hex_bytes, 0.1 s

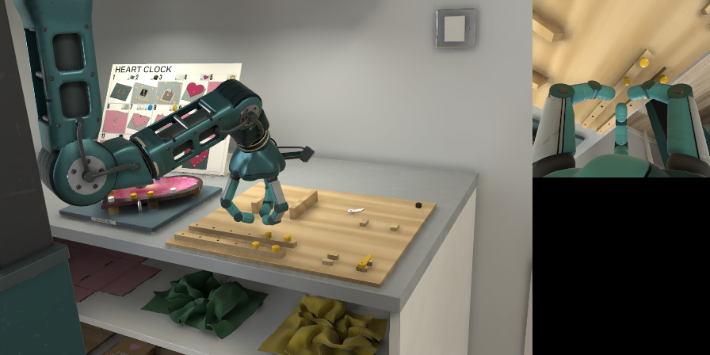R -37 407 965, -1 100 1, -36 0 -93, 21, tips 0 -19 136, 16 9 136, -16 9 137. Base. Camera 1314, -2 32 95, 100 7 0

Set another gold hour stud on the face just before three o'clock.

81D80C85D800800800DBB800800800800800800800800800800800800
